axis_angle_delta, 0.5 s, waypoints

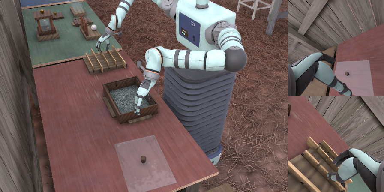R 434 -434 101, 3 0 -100, 100 -7 3, 27, tips 13 19 104, 18 59 105, 3 59 105. L 536 324 231, 0 0 -100, -81 -58 0, 81, tips 13 10 103, 18 -89 104, 3 -90 105. Base. Camera 912 1065 922, -36 -70 -61, -89 46 0

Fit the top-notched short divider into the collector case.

right position: 0.0 0.0 -1.0; rotation: -0.76 -0.22 -0.61 0.2; gripper: 2.8; thumb: 0.0 0.0 0.0; index: 0.0 0.1 0.0; middle: 0.0 0.0 0.0
left position: 0.0 0.1 -0.1; rotation: -0.56 -0.30 -0.77 0.4
base: 0.0 0.1 0.0
